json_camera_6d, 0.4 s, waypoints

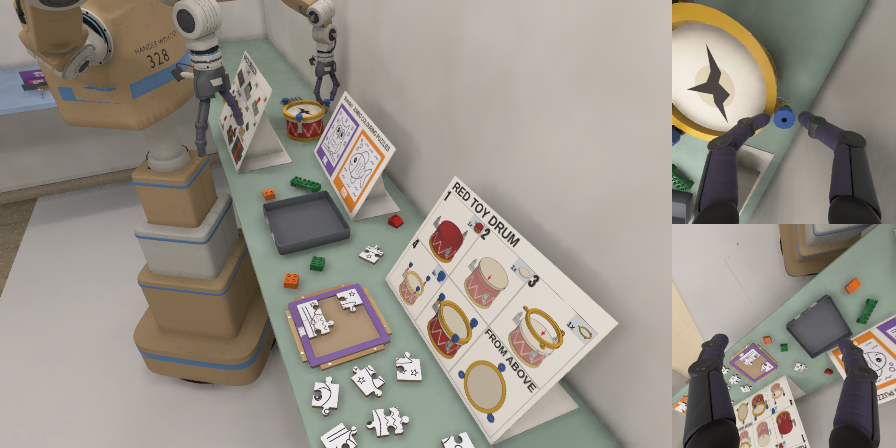R -247 -195 929, 2 78 62, 36 -59 72, 126, tips 0 -74 146, 0 74 147. L -34 -470 1615, 2 78 62, 72 -45 54, 33, tips 0 25 146, 0 -25 147. Base. Camera 765, -2 -78 -63
{"right": {"position": [-0.247, -0.195, 0.929], "rotation": [-0.931, -0.214, 0.296, 0.365, -0.587, 0.723], "gripper": 0.126, "thumb": [0.000, -0.074, 0.146], "index": [0.000, 0.074, 0.147]}, "left": {"position": [-0.034, -0.470, 1.615], "rotation": [-0.697, -0.436, 0.569, 0.717, -0.446, 0.536], "gripper": 0.033, "thumb": [0.000, 0.025, 0.146], "index": [0.000, -0.025, 0.147]}, "base": [0.000, 0.000, 0.000]}

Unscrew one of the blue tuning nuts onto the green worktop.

{"right": {"position": [-0.247, -0.194, 0.929], "rotation": [-0.931, -0.215, 0.295, 0.365, -0.587, 0.722], "gripper": 0.126, "thumb": [0.000, -0.074, 0.146], "index": [0.000, 0.074, 0.147]}, "left": {"position": [-0.034, -0.469, 1.617], "rotation": [0.063, -0.627, 0.777, 0.998, 0.028, -0.058], "gripper": 0.033, "thumb": [0.000, 0.025, 0.146], "index": [0.000, -0.024, 0.147]}, "base": [0.000, 0.000, 0.000]}
